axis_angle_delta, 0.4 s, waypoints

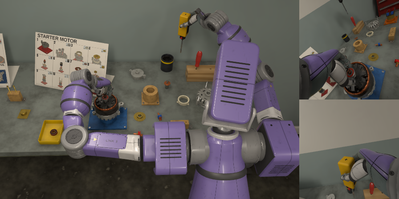R 690 60 428, 33 63 -71, 93 -34 13, 34, tips 24 28 127, 21 79 127, 3 75 128, -13 71 123. L 470 443 168, 0 0 -100, -81 58 0, 36, tips 15 -21 124, 23 -72 125, 6 -72 125, -10 -40 66. Base. Camera -467 290 1151, 68 -4 -73, -4 -100 2

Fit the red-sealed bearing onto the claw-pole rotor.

right position: 0.0 0.0 0.1; gripper: 2.0; thumb: -0.5 4.0 -1.6; index: 0.0 -1.6 -0.2; middle: 0.1 -1.4 -0.3; ring: 0.1 -1.1 -0.2
left position: 0.0 0.0 0.0; gripper: 1.3; thumb: 0.2 -2.4 -0.6; index: -0.1 1.1 -0.2; middle: 0.0 1.3 -0.4; ring: 0.0 0.0 -0.3
base: 0.0 0.0 0.0
